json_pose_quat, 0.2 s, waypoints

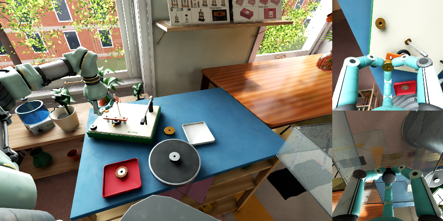R 398 -333 302, 0 0 -100, 0 100 0, 15, tips 0 -13 144, 14 10 144, -13 10 145. L 471 520 110, 0 0 -100, 85 -52 0, 20, tips 0 19 132, 15 -8 132, -16 -9 132. Base. Head 24 38. Camera 104 35 533, 72 32 -62, 41 -91 0
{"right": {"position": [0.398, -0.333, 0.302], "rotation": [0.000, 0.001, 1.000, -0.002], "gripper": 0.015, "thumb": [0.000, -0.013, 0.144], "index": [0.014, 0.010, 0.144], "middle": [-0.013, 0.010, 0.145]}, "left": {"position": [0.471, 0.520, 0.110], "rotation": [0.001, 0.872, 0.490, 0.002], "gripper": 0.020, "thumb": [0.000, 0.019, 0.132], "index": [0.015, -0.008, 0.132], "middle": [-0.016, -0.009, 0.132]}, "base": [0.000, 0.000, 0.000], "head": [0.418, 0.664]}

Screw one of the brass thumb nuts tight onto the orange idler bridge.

{"right": {"position": [0.398, -0.332, 0.304], "rotation": [0.000, 0.001, 1.000, -0.001], "gripper": 0.041, "thumb": [0.003, 0.015, 0.124], "index": [-0.032, -0.015, 0.082], "middle": [0.032, -0.014, 0.091]}, "left": {"position": [0.473, 0.510, 0.119], "rotation": [0.000, 0.899, 0.438, 0.002], "gripper": 0.005, "thumb": [0.000, 0.014, 0.129], "index": [0.008, -0.004, 0.127], "middle": [-0.008, -0.005, 0.127]}}
